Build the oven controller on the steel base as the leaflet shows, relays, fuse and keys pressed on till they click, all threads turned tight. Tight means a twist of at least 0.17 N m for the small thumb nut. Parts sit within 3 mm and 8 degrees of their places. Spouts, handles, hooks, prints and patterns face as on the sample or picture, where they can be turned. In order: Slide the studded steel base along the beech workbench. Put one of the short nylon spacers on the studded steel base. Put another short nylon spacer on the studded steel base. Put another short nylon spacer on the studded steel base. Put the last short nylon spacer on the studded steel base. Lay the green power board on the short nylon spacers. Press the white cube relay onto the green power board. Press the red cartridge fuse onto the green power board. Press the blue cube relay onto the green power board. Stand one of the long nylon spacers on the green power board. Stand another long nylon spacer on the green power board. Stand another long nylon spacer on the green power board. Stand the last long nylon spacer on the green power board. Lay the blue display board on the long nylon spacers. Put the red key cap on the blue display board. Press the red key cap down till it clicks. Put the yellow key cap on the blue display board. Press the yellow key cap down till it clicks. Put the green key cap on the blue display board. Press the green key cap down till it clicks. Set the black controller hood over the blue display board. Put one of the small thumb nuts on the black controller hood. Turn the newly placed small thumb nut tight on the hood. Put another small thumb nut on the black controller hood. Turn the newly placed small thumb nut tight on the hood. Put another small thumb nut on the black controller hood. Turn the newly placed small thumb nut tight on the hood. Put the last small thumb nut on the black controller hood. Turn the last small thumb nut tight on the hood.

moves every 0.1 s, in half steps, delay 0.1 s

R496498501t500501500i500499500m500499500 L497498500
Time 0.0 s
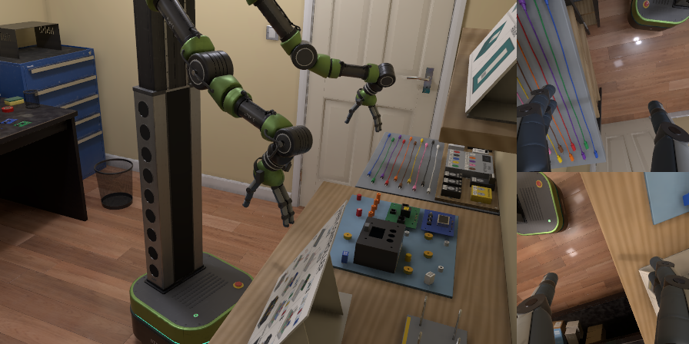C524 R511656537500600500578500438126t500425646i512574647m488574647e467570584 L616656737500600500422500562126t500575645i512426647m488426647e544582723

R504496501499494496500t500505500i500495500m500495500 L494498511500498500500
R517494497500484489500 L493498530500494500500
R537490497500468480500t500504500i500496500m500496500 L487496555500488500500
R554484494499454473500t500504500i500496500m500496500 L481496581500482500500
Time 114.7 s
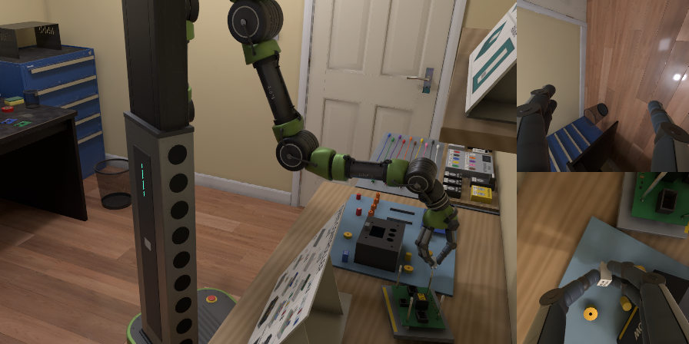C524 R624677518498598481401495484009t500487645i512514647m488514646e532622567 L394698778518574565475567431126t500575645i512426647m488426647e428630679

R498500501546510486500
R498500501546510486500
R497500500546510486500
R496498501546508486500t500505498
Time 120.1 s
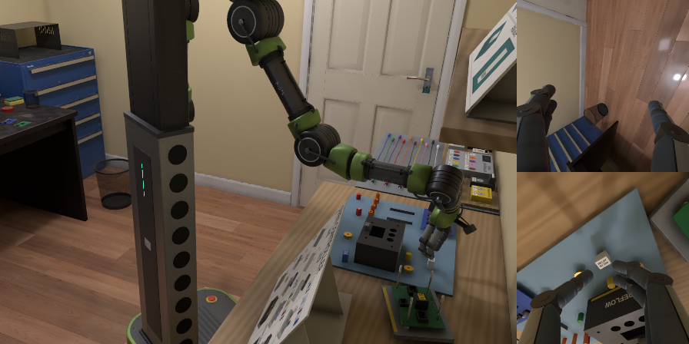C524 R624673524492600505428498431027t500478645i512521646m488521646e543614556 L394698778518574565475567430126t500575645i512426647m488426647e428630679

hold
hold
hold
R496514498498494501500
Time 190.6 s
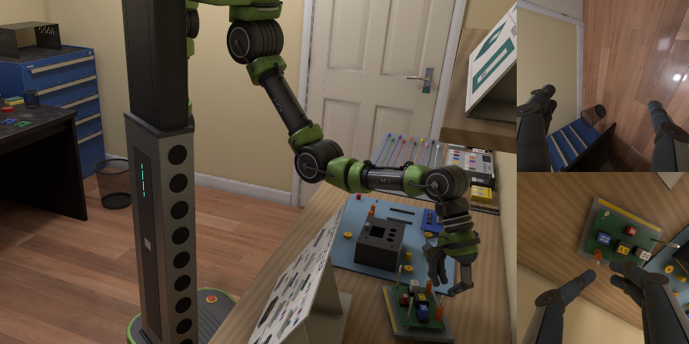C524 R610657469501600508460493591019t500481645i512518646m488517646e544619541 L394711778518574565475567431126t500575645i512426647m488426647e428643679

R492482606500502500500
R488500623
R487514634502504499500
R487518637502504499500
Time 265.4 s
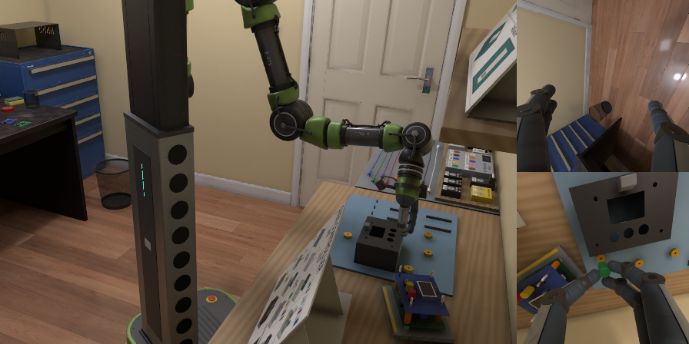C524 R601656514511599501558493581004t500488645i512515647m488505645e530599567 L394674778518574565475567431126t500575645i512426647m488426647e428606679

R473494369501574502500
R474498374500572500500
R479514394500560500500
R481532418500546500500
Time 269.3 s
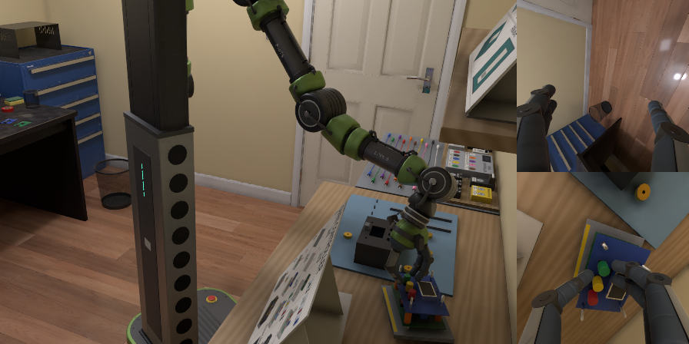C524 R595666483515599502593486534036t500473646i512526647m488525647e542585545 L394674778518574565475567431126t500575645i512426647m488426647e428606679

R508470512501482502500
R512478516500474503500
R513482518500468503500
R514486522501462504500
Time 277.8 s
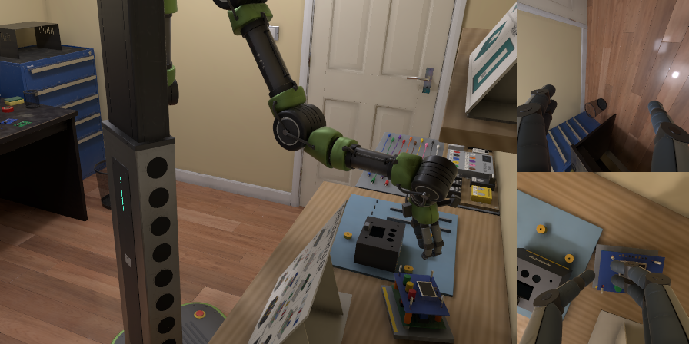C524 R606653492524597503513500401022t500480645i512519646m488519647e527592527 L384674752518574565474567431126t500575645i512426647m488426647e418606653

R512498538 B486491500
R513498539500500500500 B485491500
R515498538 B485491500
R513498539 B485491500
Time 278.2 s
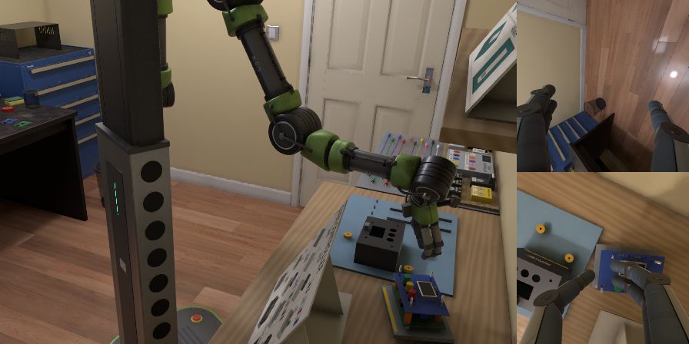C524 R606653492524597503513500401022t500480645i512519646m488519647e525593524 L382674745518574565474567431126t500575645i512426647m488426647e415606646

R513498539 B485491500
R513500539 B484491500
R514498541 B484490500
R513498539 B484490499
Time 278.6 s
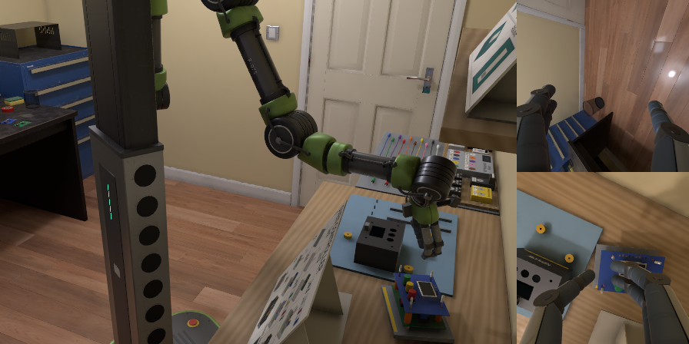C524 R606653492524597503513500401022t500480645i512519646m488519647e522594520 L379674738518574565474567431126t500575645i512426647m488426647e413606639

R514498541 B484490499
R514500541 B484491500
R513498542 B484490500
R513498542 B484490500
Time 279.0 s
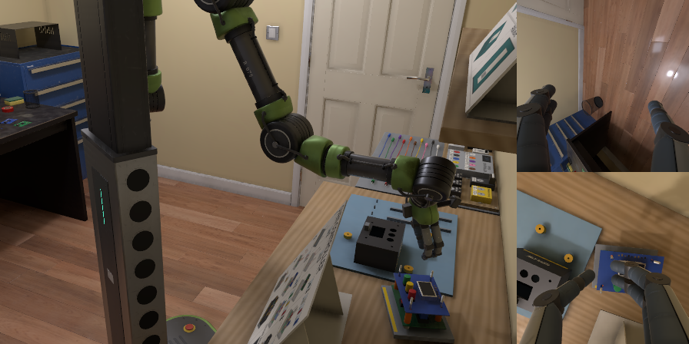C524 R606653492524597503513500401022t500480645i512519646m488519647e520595515 L376674731518574565474567431126t500575645i512426647m488426647e410606632

R514498541 B484490500
R514498541 B484491500
R514498541 B484491500
R514498541 B484490500
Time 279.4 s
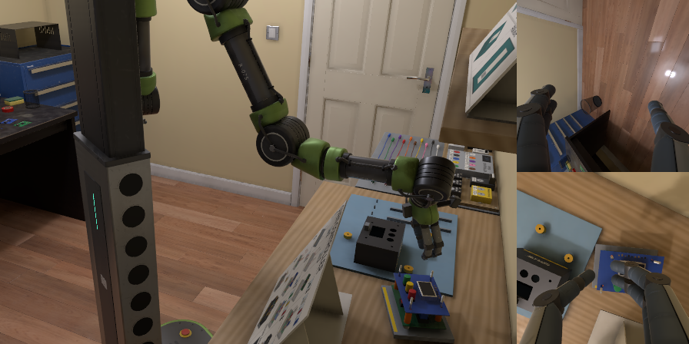C524 R606653492524597503513500401022t500480645i512519646m488519647e517595511 L373674724518574565474567431126t500575645i512426647m488426647e407606625

R514498541 B485490500
R514498541 B485490500
R514498541 B484491500
R514498541 B484491500
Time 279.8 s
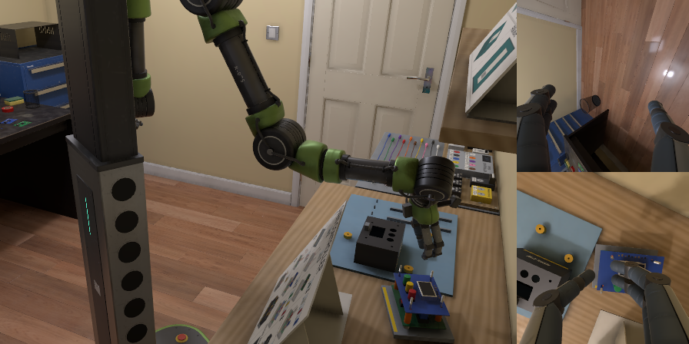C524 R606653492524597503513500401022t500480645i512519646m488519647e515595506 L371674717518574565474567431126t500575645i512426647m488426647e404606618

R513498539 B485491500
R510498539 B485491500
R513498539 B485491500
R515498538 B485491499
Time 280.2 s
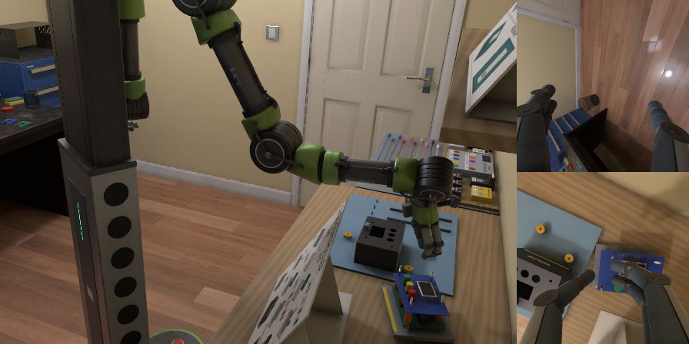C524 R606653492524597503513500401022t500480645i512519646m488519647e513595502 L368674710518574565474567431126t500575645i512426647m488426647e402606611

R513498536 B485491500
R513498536 B485491500
R511498536 B486491500
R512498535 B487492499
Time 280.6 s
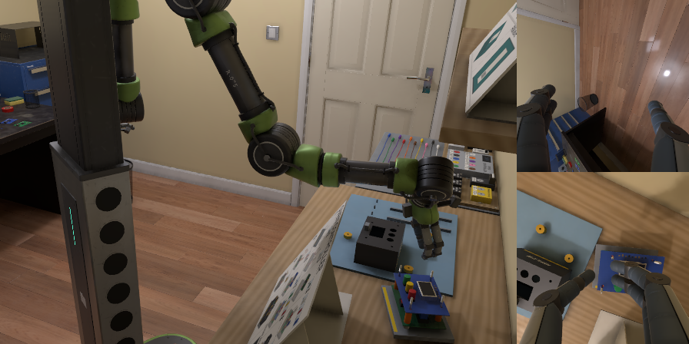C524 R606653492524597503513500401022t500480645i512519646m488519647e512595497 L365674704518574565474567431126t500575645i512426647m488426647e399606605

R512498535 B487492500
R512498535 B487492500
R511498533 B487492500
R509498532 B487493500
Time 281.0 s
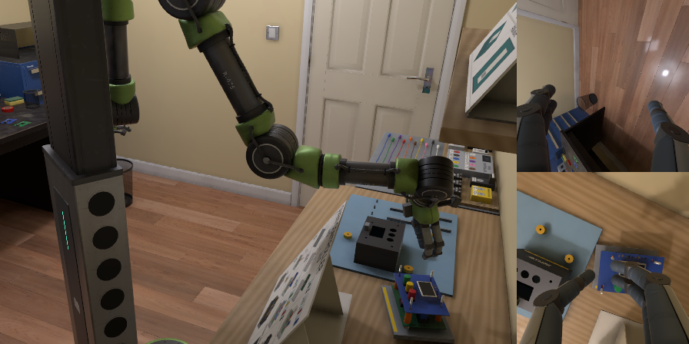C524 R606653492524597503513500401022t500480645i512519646m488519647e511595493 L363674698518574565474567431126t500575645i512426647m488426647e397606599

R510498529 B488493500
R508498530 B488493500
R510498529 B489493500
R510500529 B489493500
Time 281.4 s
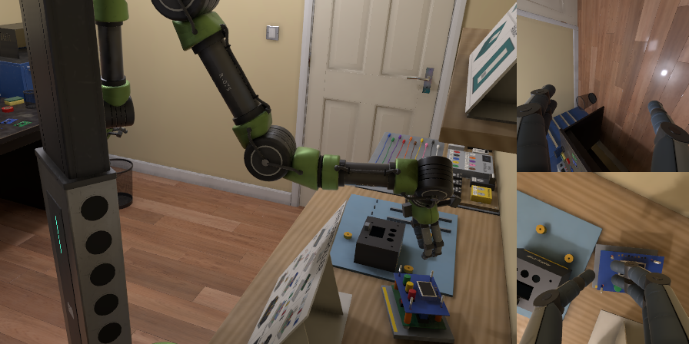C524 R606653492524597503513500401022t500480645i512519646m488519647e510594490 L361674692518574565474567431126t500575645i512426647m488426647e395606593

R510498526 B490494500
R508500525 B490494500
R508498525 B490494500
R507498526 B491494500
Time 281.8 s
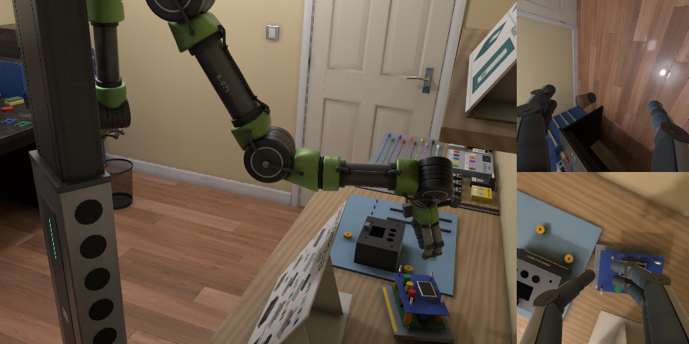C524 R606653492524597503513500401022t500480645i512519646m488519647e510594487 L359674688518574565474567431126t500575645i512426647m488426647e393606589

R509496522 B491495500
R507498520 B492495500
R506498519 B492496500
R503498519 B493496500
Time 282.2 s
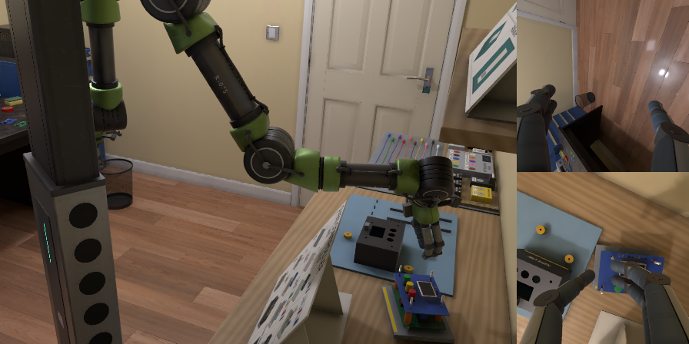C524 R606653492524597503513500401022t500480645i512519646m488519647e509593484 L358674684518574565474567431126t500575645i512426647m488426647e391606585

R503498516 B493496500
R503498516 B494496500
R503500513 B495497500
R503498513 B495497499
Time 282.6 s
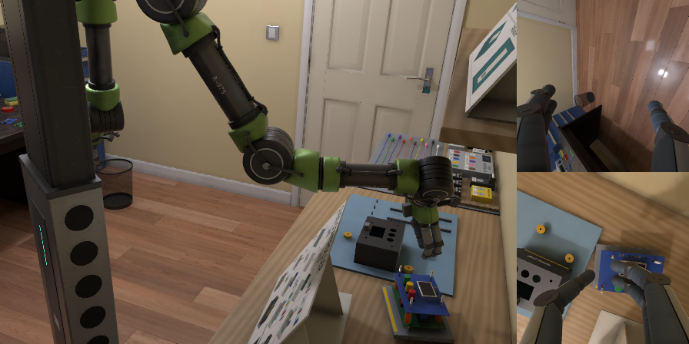C524 R606653492524597503513500401022t500480645i512519646m488519647e509593483 L357674681518574565474567431126t500575645i512426647m488426647e390606582

R503498513 B496497499
R504498510 B496497500
R501498507 B497498501
R501498507 B497499500
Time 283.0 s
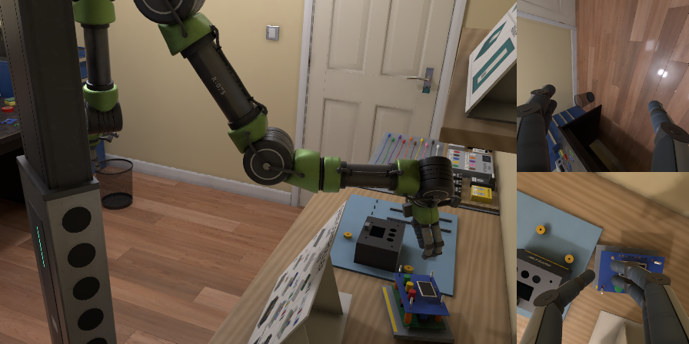C524 R606653492524597503513500401022t500480645i512519646m488519647e509592481 L356674680518574565474567431126t500575645i512426647m488426647e390606581

B498499500
R498498504
R500498503 B499499500
hold
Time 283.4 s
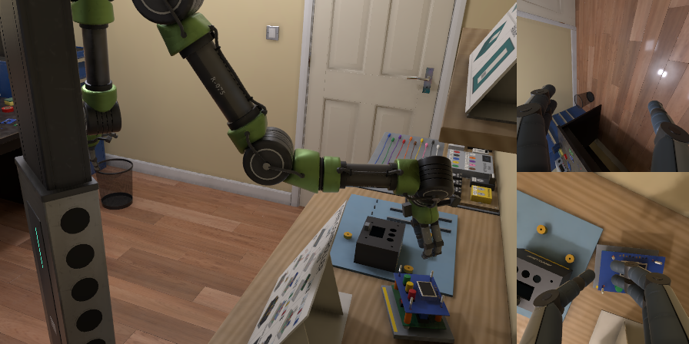C524 R606653493524597503513500401022t500480645i512519646m488519647e509592481 L356674679518574565474567431126t500575645i512426647m488426647e389606580

hold
hold
hold
E507501
E529505
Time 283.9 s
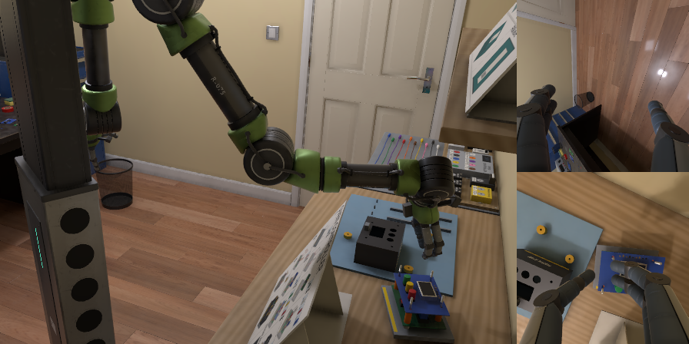C524 R606653492524597503512500401022t500480645i512519646m488519647e509592481 L356674679518574565474567431126t500575645i512426647m488426647e389606580

E562509
E595514
E617517
E620517
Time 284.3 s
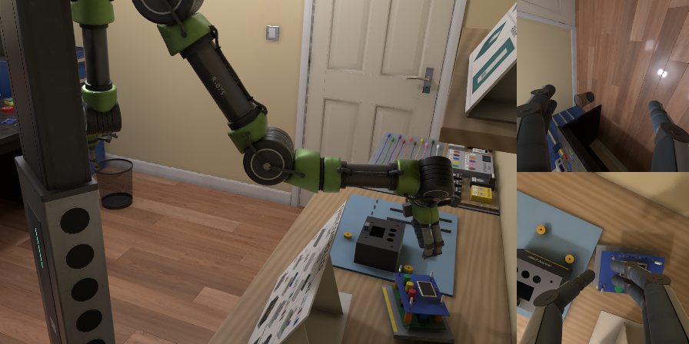C524 R606653492524597503512500401022t500480645i512519646m488519647e509592481 L356674679518574565474567431126t500575645i512426647m488426647e389606580

E603515
E569510
hold
hold
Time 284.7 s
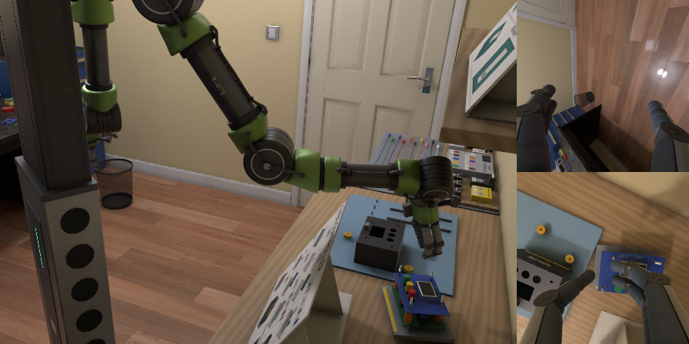C524 R606653493524597503512500401022t500480645i512519646m488519647e509592481 L356674679518574565474567431126t500575645i512426647m488426647e389606580

hold
hold
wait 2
R490500514500492500500
R483504533500480500500
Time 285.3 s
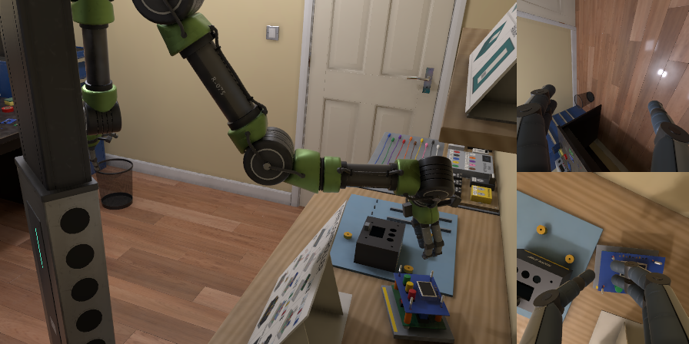C524 R606653493524597503513500401022t500480645i512519646m488519647e509592481 L356674679518574565474567431126t500575645i512426647m488426647e389606580

R468508565500460500500
R455512594500444500500
R446516614500430500500
R442516624500426500500
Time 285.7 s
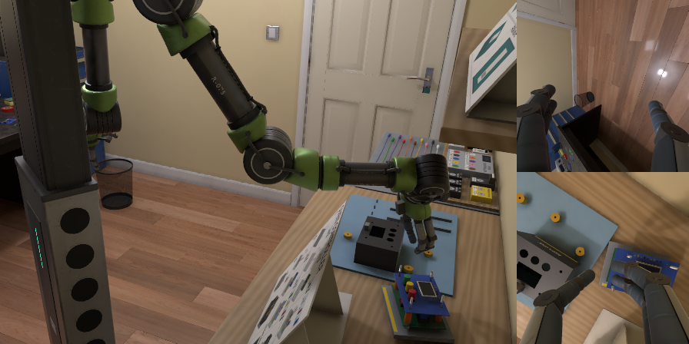C524 R601654504523597508536500407022t500480645i512519646m488519647e508593485 L356674679518574565474567431126t500575645i512426647m488426647e389606580

R440516626500424500500
R440516626500424502500
R442518622500424502500
R446516616502428502500
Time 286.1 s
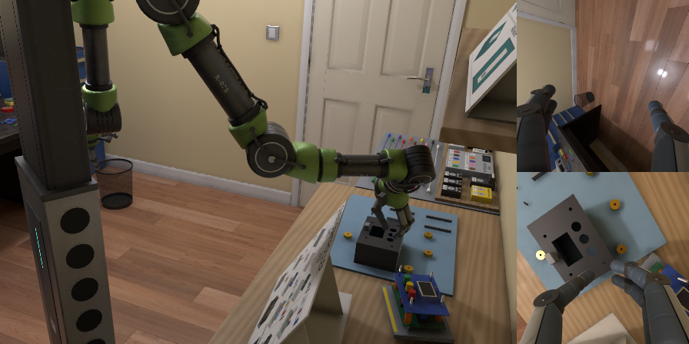C524 R591658527517597517574499432022t500480645i512519646m488519647e510591494 L356674679518574565474567431126t500575645i512426647m488426647e389606580

R455512592502444502500
R468506565502460502500
R481502533500478500500
R492500512
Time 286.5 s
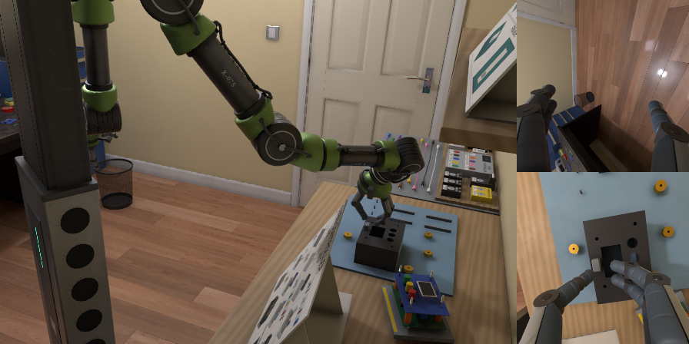C524 R584660542510597522591500460022t500480645i512519646m488519647e513588500 L356674679518574565474567431126t500575645i512426647m488426647e389606580

hold
hold
hold
hold
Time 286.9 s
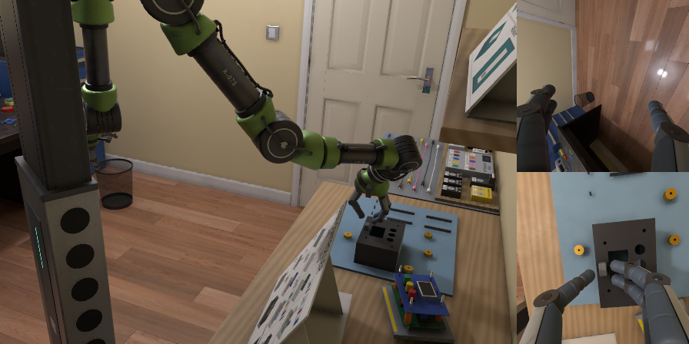C524 R583660543509597522592500462022t500480645i512519646m488519647e513588501 L356674679518574565474567431126t500575645i512426647m488426647e389606580

hold
hold
R500498496
hold
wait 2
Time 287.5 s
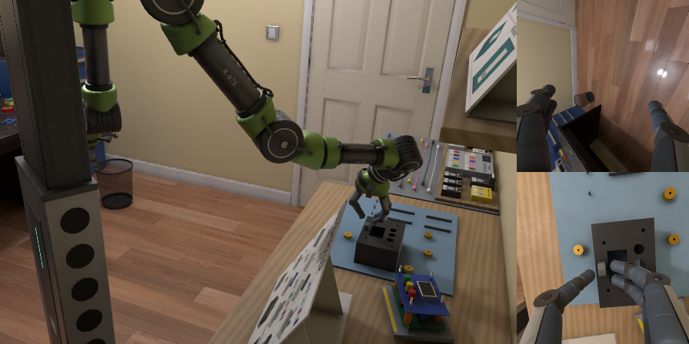C524 R583660543509597522592500462022t500480645i512519646m488519647e513588501 L356674679518574565474567431126t500575645i512426647m488426647e389606580

R498516500
R498532502500498500500
R498540502
R498534500
R498520498
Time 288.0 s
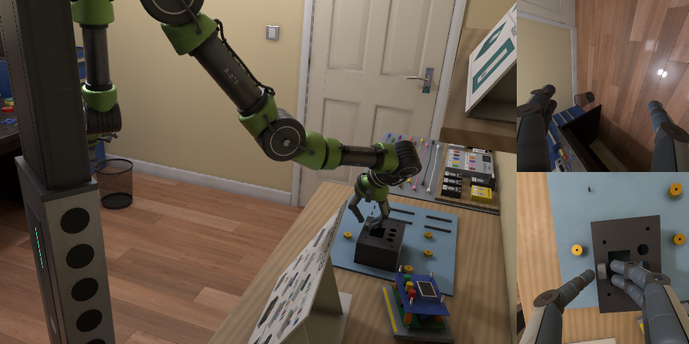C524 R583665543509597522593500463022t500480645i512519646m488519647e515586501 L356674679518574565474567431126t500575645i512426647m488426647e389606580

hold
hold
Rt500504500i500496500m500495499
Rm500494499
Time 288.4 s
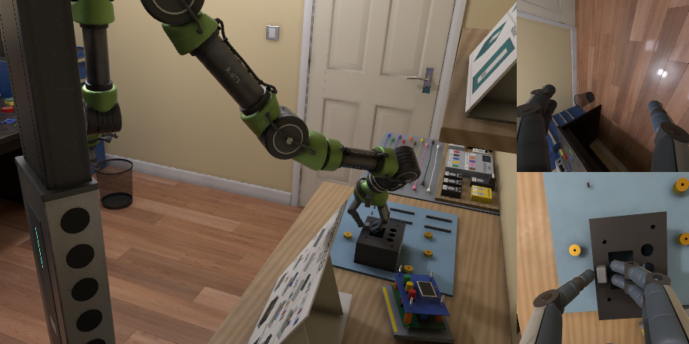C524 R583667543509597522593500463022t500480645i512519646m488519647e516586501 L356674679518574565474567431126t500575645i512426647m488426647e389606580

Rt500505500i500496500m500495500
Rt500505500i500496500m500496500
Rt500505500i500496500m500496500
Rt500499500i500496500m500495500
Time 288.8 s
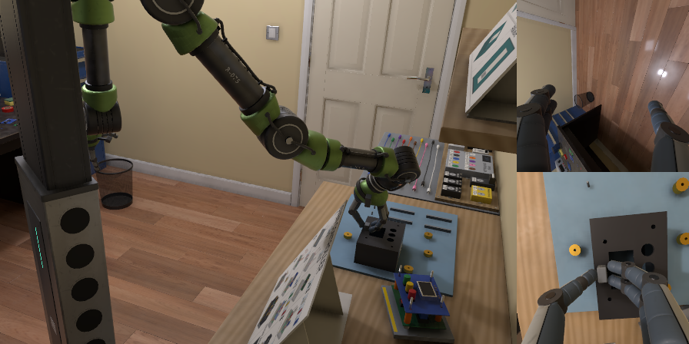C524 R583667543509597522593500463011t500486646i512514646m488513647e516586501 L356674679518574565474567431126t500575645i512426647m488426647e389606580

Rt500501500i500499500m500499500
Rt500515493i500490496m500489495
Rt500529483i500480490m500480489
Rt500536476i500473485m500472484
Rt500534477m500471484
